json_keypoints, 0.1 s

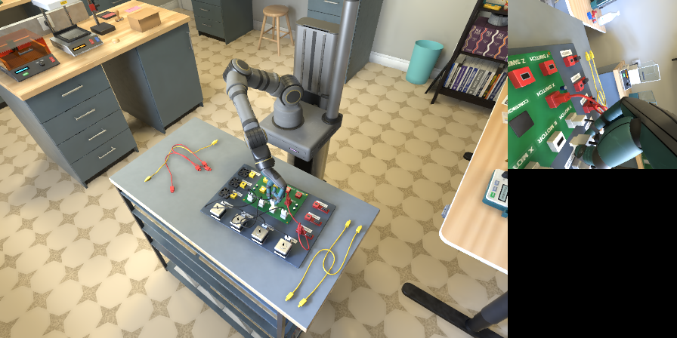R 512 246 932, 43 5 -90, -8 100 2, 6, tips 14 26 104, 13 51 105, 5 38 53. Base. Camera 1014 614 1758, -51 -45 -73, -62 78 -5
{"arm": {"points": [460.1, 240.2, 1039.8, 513.1, 233.3, 931.5, 511.1, 259.3, 932.1], "thumb": [14.0, 25.7, 104.1], "index": [13.4, 51.0, 105.0], "middle": [5.2, 37.7, 53.0]}, "base": [0.0, 0.0, 0.000]}

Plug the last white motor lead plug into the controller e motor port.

{"arm": {"points": [461.0, 239.8, 1037.2, 513.7, 235.9, 929.0, 512.2, 255.9, 929.4], "thumb": [14.0, 39.7, 99.1], "index": [15.4, 38.0, 100.0], "middle": [5.2, 37.7, 52.9]}, "base": [0.1, 0.0, 0.000]}
